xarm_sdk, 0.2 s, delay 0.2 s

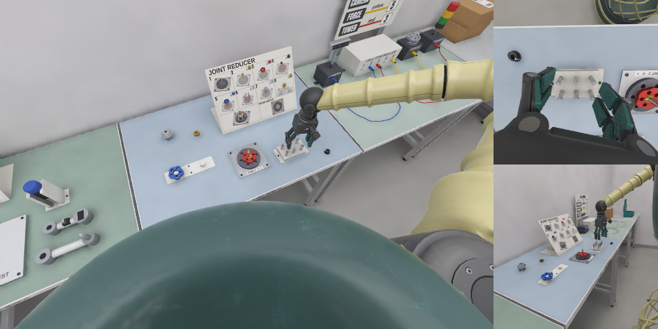R 613 -343 107, 0 0 -100, 9 100 0, 77. Base. Head -12 60. Camera 116 -15 859, 50 -10 -86, -21 -98 0
arm.set_servo_cartesian([612.9, -343.0, 106.6, 179.8, 0.0, 175.0])
arm.set_gripper_position(582)
base.move(0.0, 0.0, 0.0)
head.move(-11.9, 59.5)

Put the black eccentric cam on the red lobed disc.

arm.set_servo_cartesian([603.2, -445.2, 95.5, 180.0, -0.4, 184.2])
